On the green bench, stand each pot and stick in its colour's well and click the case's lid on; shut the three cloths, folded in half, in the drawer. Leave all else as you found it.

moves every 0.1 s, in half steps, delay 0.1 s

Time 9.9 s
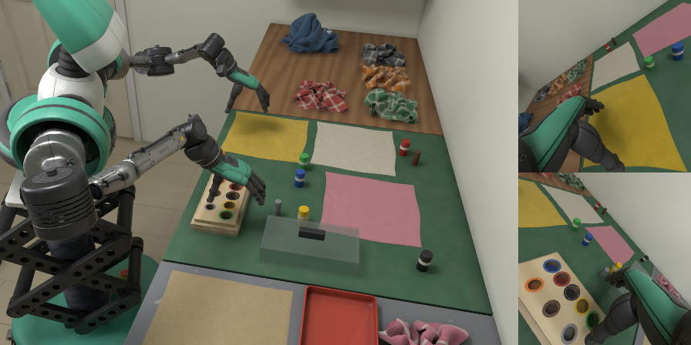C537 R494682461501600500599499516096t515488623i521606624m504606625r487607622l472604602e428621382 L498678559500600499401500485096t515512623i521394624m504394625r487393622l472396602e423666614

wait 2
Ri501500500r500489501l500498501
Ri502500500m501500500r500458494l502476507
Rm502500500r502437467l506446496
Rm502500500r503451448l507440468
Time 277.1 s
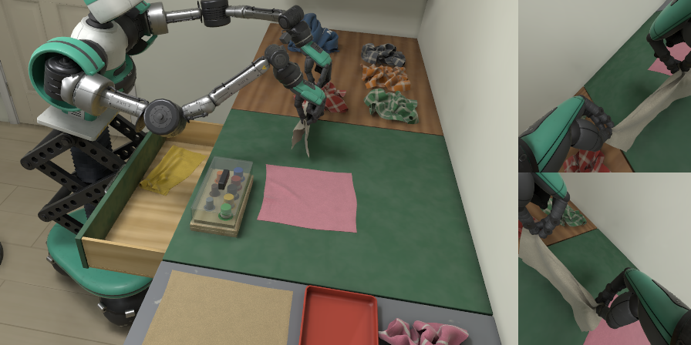C537 R540667532501600500600499502000t514534624i524545624m507547624r490543556l478542551e445659507 L549664579500600500408500538000t517457622i526447626m506449623r490458556l478458551e468631649

R439496512500498502500 L439492510e486488556
R439498512 L437496512e486494554
R439498512 L437498512e486496548
R437498512e480524474 L437498512
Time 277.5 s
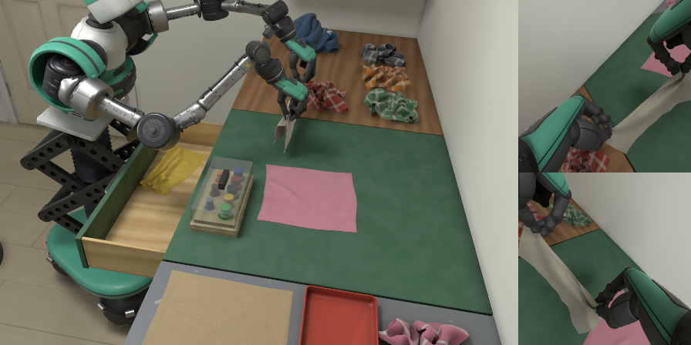C537 R529666534501600500600499503000t514534624i524545624m507547624r490543556l478542551e442665503 L538663581500600500408500538000t517457622i526447626m506449623r490458556l478458551e466630657

R437498510 L437498510
R437498510 L437498510
R439498512 L437498510
R439498512 L437498512
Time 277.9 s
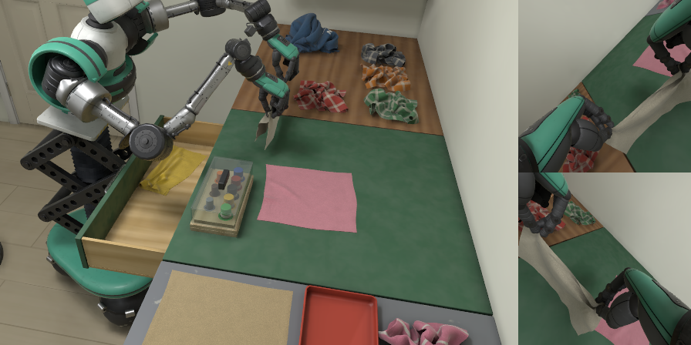C537 R516666537501600500600499503000t514534624i524545624m507547624r490543556l478542551e437670498 L525663583500600500408500538000t517457622i526447626m506449623r490458556l478458551e463629666

R439500512 L439498512
R439498512 L439498512500500500500
R439498512e482500473 L437496510e482492529
R439498512e480484457 L437498510
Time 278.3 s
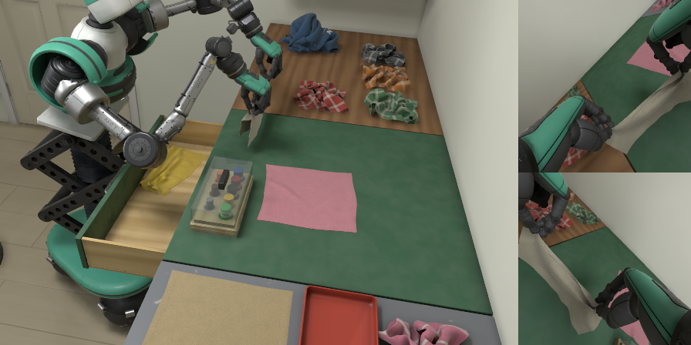C537 R504666539501600501600499503000t514534624i524545624m507547624r490543556l478542551e433675495 L512662585501600500408501538000t517457622i526447626m506449623r490458556l478458551e459630674

R439498510e479476451 L437498510
R439500510e480474455 L439498510
R445498510e481472461 L445498510
R453496508500500502500e485474469 L453498508
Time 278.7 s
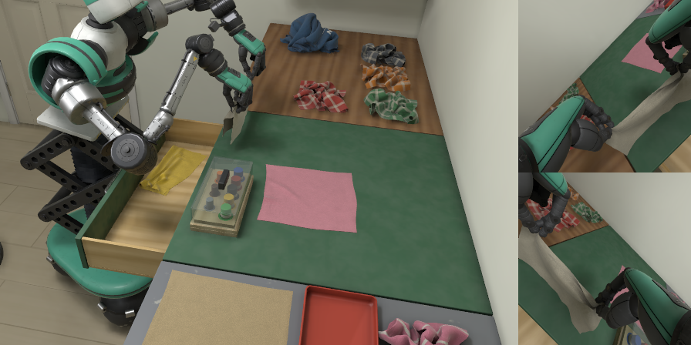C537 R491666541501600500600499503000t514534624i524545624m507547624r490543556l478542551e429671486 L499662588501600500407501538000t517457622i526447626m506449623r490458556l478458551e456629679

R467498507e489480478 L464498506
R479500505e495484485 L479500505
R490500502 L490500502
hold
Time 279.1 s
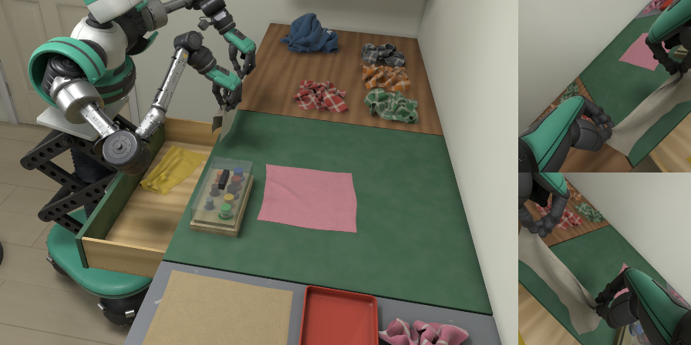C537 R485665542500600500600500503000t514534624i524545624m507547624r490543556l478542551e426667481 L493662589500600500408500538000t517457622i526447626m506449623r490458556l478458551e454628682

hold
hold
hold
hold
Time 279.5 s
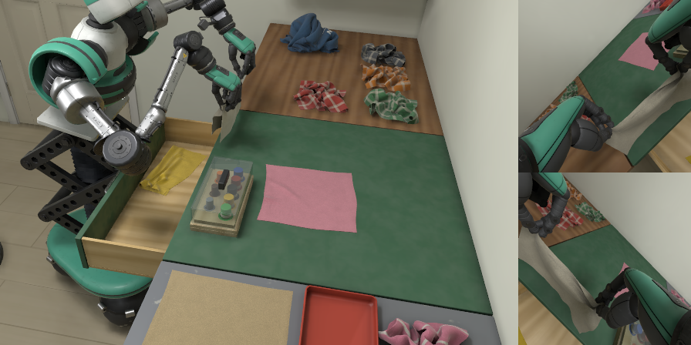C537 R485665543500600501600500503000t514534624i524545624m507547624r490543556l478542551e426666480 L492662589500600500408500538000t517457622i526447626m506449623r490458556l478458551e454629682

hold
hold
hold
hold
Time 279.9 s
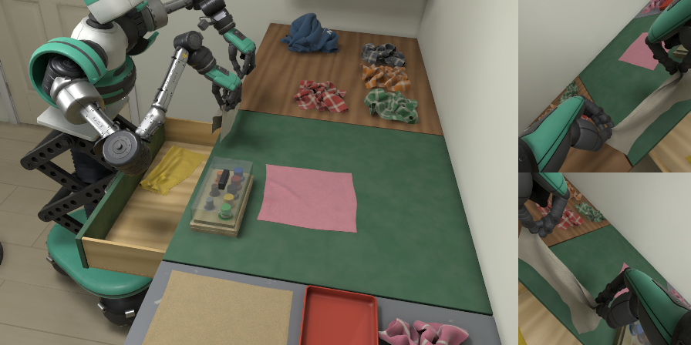C537 R485665543500600501600500503000t514534624i524545624m507547624r490543556l478542551e426666480 L493662589500600500408500538000t517457622i526447626m506449623r490458556l478458551e454629682

hold
hold
hold
hold
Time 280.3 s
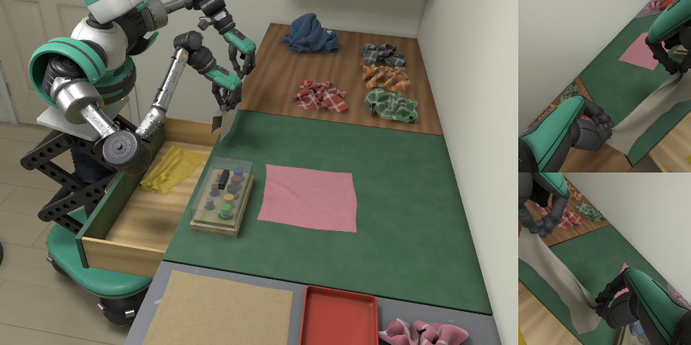C537 R485665543500600501600500503000t514534624i524545624m507547624r490543556l478542551e426666480 L493662589500600500408500538000t517457622i526447626m506449623r490458556l478458551e454629682

hold
hold
hold
hold
hold
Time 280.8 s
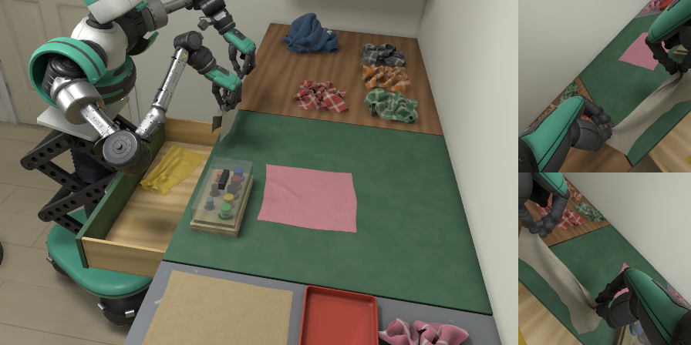C537 R485665543500600501600500503000t514534624i524545624m507547624r490543556l478542551e426666480 L493662589500600500408500538000t517457622i526447626m506449623r490458556l478458551e454629682

hold
hold
B494498500
B482492500
B467486500
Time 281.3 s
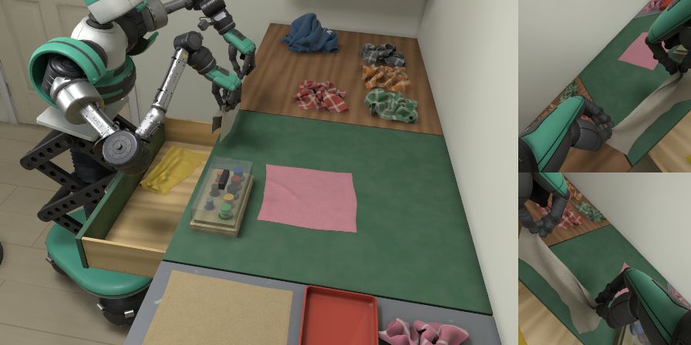C537 R484666542500600501600500503000t514534624i524545624m507547624r490543556l478542551e426666480 L492662589500600500408500538000t517457622i526447626m506449623r490458556l478458551e453629682

R487492497500500498500 B457481501
B454480501
B459483501
B472489500
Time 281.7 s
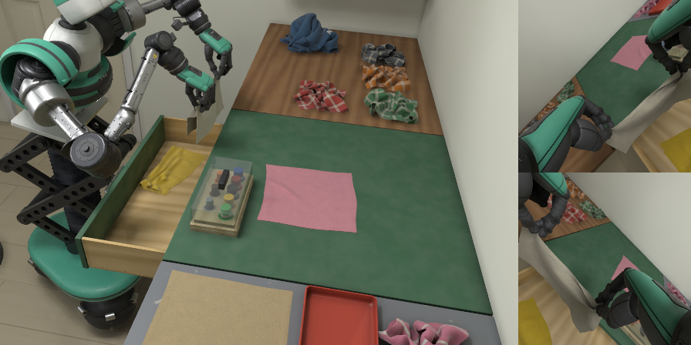C537 R464665538501600500600499503000t514534624i524545624m507547624r490543556l478542551e409666476 L472661584501600500407500538000t517457622i526447626m506449623r490458556l478458551e436628678

B489495500
B499494500
B500488500
B496478500
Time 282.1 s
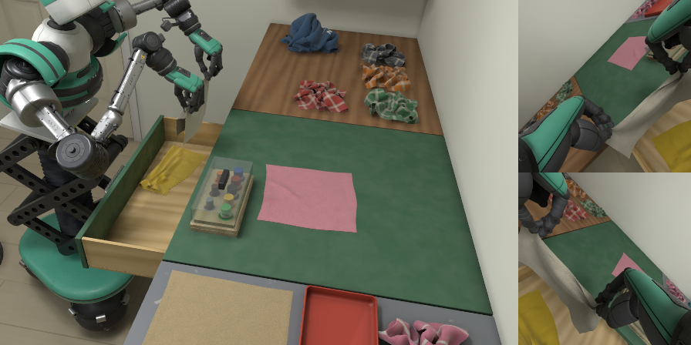C537 R460666536500600500600500503000t514534624i524545624m507547624r490543556l478542551e401666473 L468663582500600500407500538000t517457622i526447626m506449623r490458556l478458551e428629674

B493469499
B491461499
B490455500
B490449500
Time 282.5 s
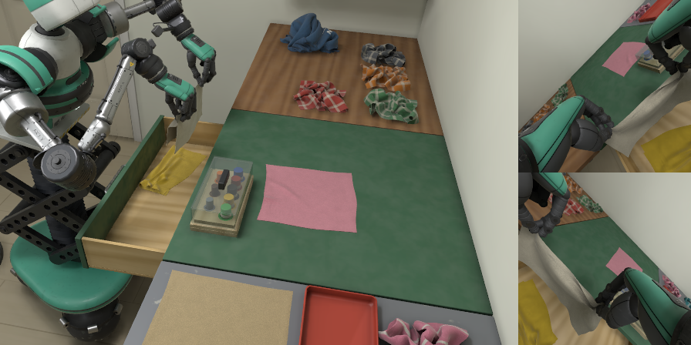C537 R454665523500600500600500503000t514534624i524545624m507547624r490543556l478542551e397666463 L462662569500600500408500538000t517457622i526447626m506449623r490458556l478458551e424629665

B489445500
B488443499
B488442499
B488442499
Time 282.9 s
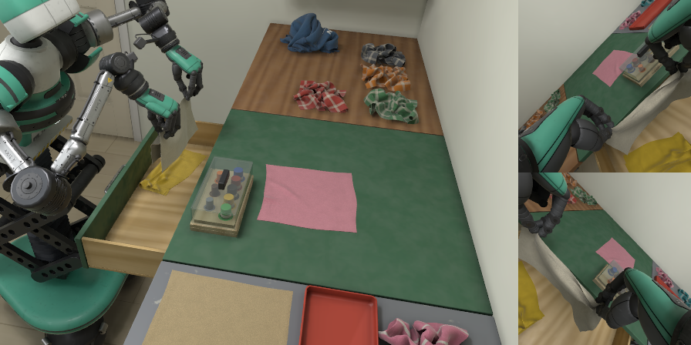C537 R445665501500600500600500503000t514534624i524545624m507547624r490543556l478542551e388666442 L453662547500600500408500538000t517457622i526447626m506449623r490458556l478458551e415629643

B489443500
B489446500
B490450500
B491456499
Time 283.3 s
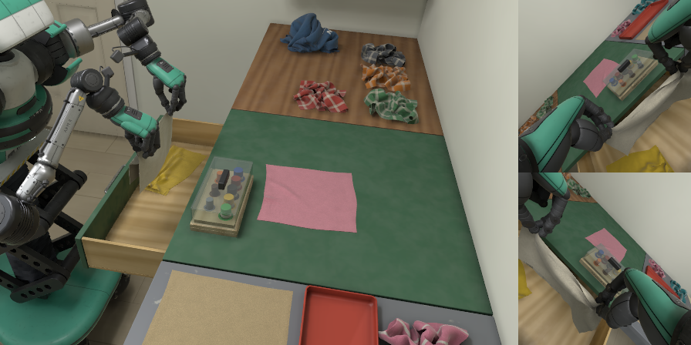C537 R435665476500600500600500503000t514534624i524545624m507547624r490543556l478542551e377666414 L443662522500600500408500538000t517457622i526447626m506449623r490458556l478458551e405629616

B493463499
B494470500
B496478500
B497487500
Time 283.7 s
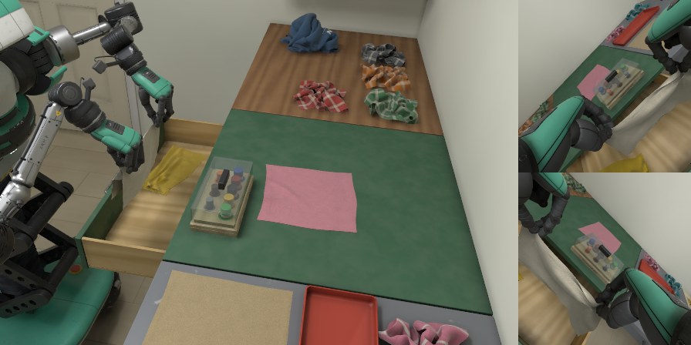C537 R430665463500600501600500503000t514534624i524545624m507547624r490543556l478542551e372666402 L438662510500600500408500538000t517457622i526447626m506449623r490458556l478458551e400629603

hold
hold
hold
hold
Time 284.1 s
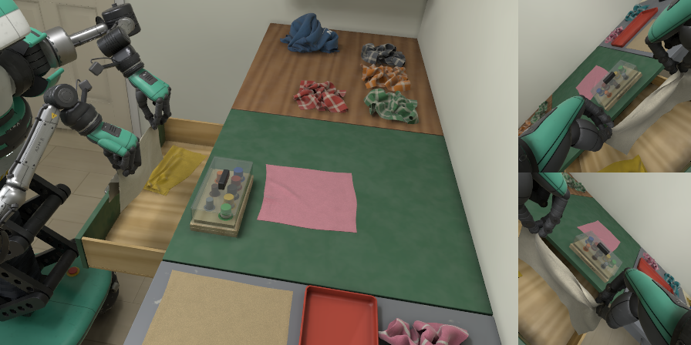C537 R430665463500600500600500503000t514534624i524545624m507547624r490543556l478542551e371666400 L438662509500600500408500538000t517457622i526447626m506449623r490458556l478458551e399629602

hold
hold
hold
hold
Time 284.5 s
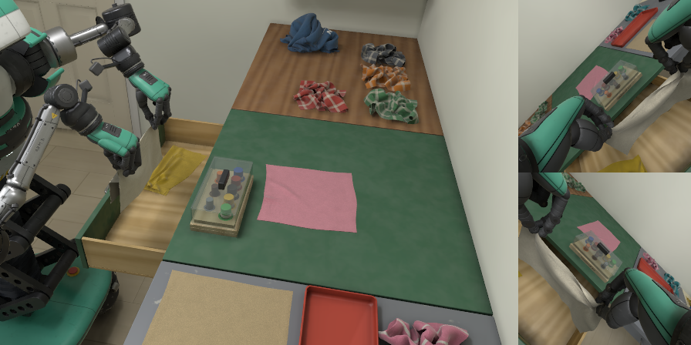C537 R430665462500600500600500503000t514534624i524545624m507547624r490543556l478542551e371666401 L438662509500600500408500538000t517457622i526447626m506449623r490458556l478458551e399629602

hold
hold
hold
hold
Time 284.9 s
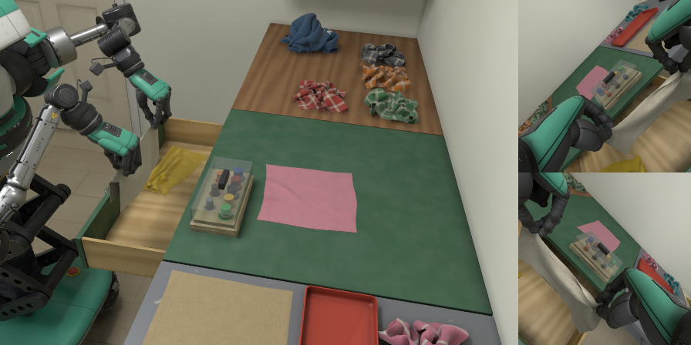C537 R430665462500600500600500503000t514534624i524545624m507547624r490543556l478542551e371666401 L438662509500600500408500538000t517457622i526447626m506449623r490458556l478458551e399629602

hold
hold
hold
hold
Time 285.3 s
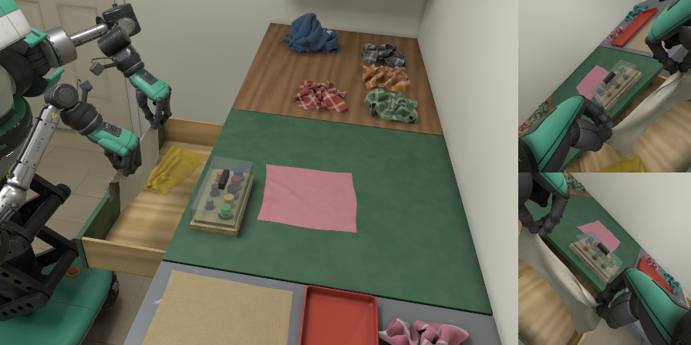C537 R430665462500600500600500503000t514534624i524545624m507547624r490543556l478542551e371666401 L438662509500600500408500538000t517457622i526447626m506449623r490458556l478458551e399629602

hold
R498504500 L498504500
R498508500500500502500e494492491 L498508500500500502500
R496518501501500504500e490486484 L498516500501500504500
R494524501501500504500e489494486 L498524502501500506500
